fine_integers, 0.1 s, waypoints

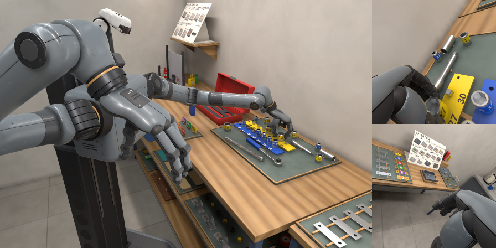R 423 -398 1198, 0 0 -100, 100 0 0, 96, tips 17 -13 122, 29 106 123, 6 107 125, -18 107 121. L 637 474 851, 2 -1 -100, -98 -18 -1, 29, tips 15 -25 123, 26 -70 125, 6 -71 124, -14 -43 56. Base. Camera 621 -750 1453, -33 85 -42, 94 35 -2
42260,-39833,119832,-22256,-22168,56,9600,1685,-1271,12193,2906,10597,12349,560,10701,12461,-1797,10680,12108,63653,47432,85098,24112,-20120,321,2892,1539,-2483,12292,2560,-6983,12467,560,-7066,12412,-1358,-4298,5613,0,0,0

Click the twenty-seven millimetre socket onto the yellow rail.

42364,-39876,119879,-22211,-22214,6,9600,1682,-1267,12195,2905,10593,12350,560,10697,12462,-1797,10676,12109,63600,47385,84677,24024,-20177,294,3305,1539,-2383,12292,2569,-7283,12476,560,-7377,12421,-1347,-4302,5604,-9,2,3
